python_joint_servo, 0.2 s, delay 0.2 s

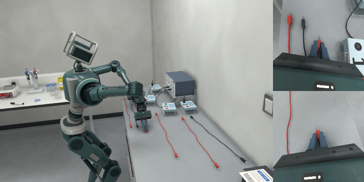R joints 106 48 -135 117 77 -100 -8, 347 -372 16, -15 -69 -71, -97 22 -1, 11. L joints 98 6 -122 94 73 -97 -30, 477 116 16, 35 61 -71, 87 -49 0, 11. Torso joints 361. Base. Camera -166 -1569 765, 34 88 -34, 92 -38 -6
right.servo_j([1.847, 0.833, -2.354, 2.050, 1.340, -1.752, -0.140])
right.gripper.move(0.011)
left.servo_j([1.707, 0.100, -2.128, 1.639, 1.267, -1.688, -0.522])
left.gripper.move(0.011)
torso.move(0.361)
base.move(0.000, 0.000, 0.000)

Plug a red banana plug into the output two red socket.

right.servo_j([1.904, 0.834, -2.318, 2.086, 1.384, -1.803, -0.155])
right.gripper.move(0.000)
left.servo_j([1.744, 0.099, -2.087, 1.660, 1.302, -1.723, -0.523])
left.gripper.move(0.000)
